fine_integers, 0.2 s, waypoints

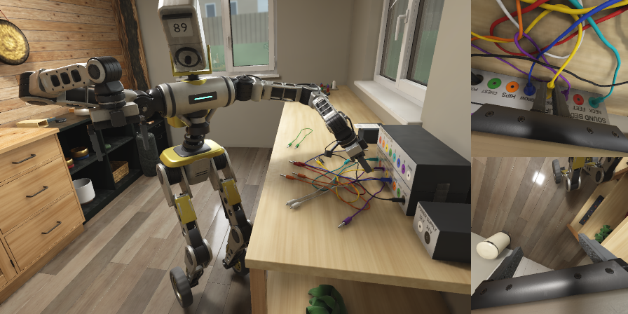R 314 -344 260, 0 0 -100, 0 100 0, 110. L 538 434 54, 41 41 -81, -71 71 0, 13. Base. Camera 1064 -433 507, -80 47 -38, 53 85 -6
31432,-34359,26030,17,31411,-6,11000,53805,43350,5378,-9749,23592,3127,1254,0,0,0

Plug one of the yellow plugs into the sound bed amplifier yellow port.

31412,-34371,26001,19,31414,-3,11000,54384,43994,4081,-9800,23611,3024,8,20,10,0
